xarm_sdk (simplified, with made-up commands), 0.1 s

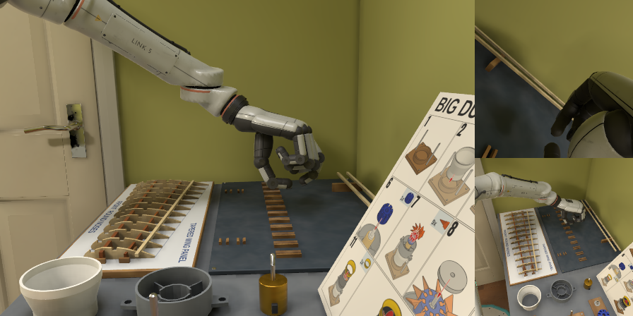R 783 192 52, 19 -21 -96, 95 -21 24, 2, tips 24 49 155, 25 84 157, 9 61 105, -14 57 94, -30 55 84. Base. Camera 535 -631 288, 15 97 -19, 99 -16 -3
arm.set_servo_cartesian([783.2, 192.1, 51.7, 166.1, 9.1, 75.1])
arm.set_gripper_position(12)
arm.move_thumb(24.1, 49.4, 155.0)
arm.move_index(25.3, 83.8, 157.1)
arm.move_middle(9.2, 61.4, 105.4)
arm.move_ring(-14.3, 57.2, 93.5)
arm.move_little(-30.2, 55.0, 84.2)
base.move(0.0, 0.0, 0.0)

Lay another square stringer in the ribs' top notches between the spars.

arm.set_servo_cartesian([834.8, 184.3, 50.7, 162.8, 9.0, 75.3])
arm.set_gripper_position(10)
arm.move_thumb(24.2, 49.4, 155.0)
arm.move_index(25.2, 83.3, 156.9)
arm.move_ring(-14.3, 57.1, 93.5)
arm.move_little(-29.7, 55.0, 83.7)
